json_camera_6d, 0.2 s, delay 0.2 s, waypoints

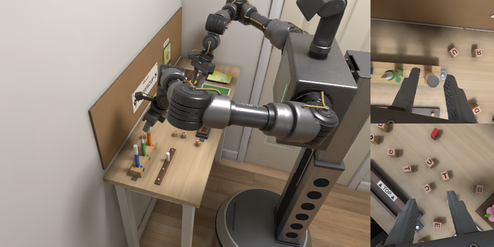R 52 -191 1377, -32 84 43, -64 -53 56, 40. L -148 9 1155, -40 56 73, 42 -60 69, 34. Base. Camera 923, 3 -75 -66
{"right": {"position": [0.052, -0.191, 1.377], "rotation": [-0.703, 0.094, -0.705, -0.636, -0.527, 0.564], "gripper": 0.040}, "left": {"position": [-0.148, 0.009, 1.155], "rotation": [-0.818, -0.576, -0.001, 0.418, -0.595, 0.686], "gripper": 0.034}, "base": [0.000, 0.000, 0.000]}

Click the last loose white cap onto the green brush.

{"right": {"position": [0.053, -0.191, 1.377], "rotation": [-0.703, 0.094, -0.705, -0.636, -0.528, 0.563], "gripper": 0.040}, "left": {"position": [-0.114, 0.018, 1.131], "rotation": [-0.814, -0.581, -0.005, 0.419, -0.593, 0.688], "gripper": 0.034}, "base": [0.000, 0.000, 0.000]}
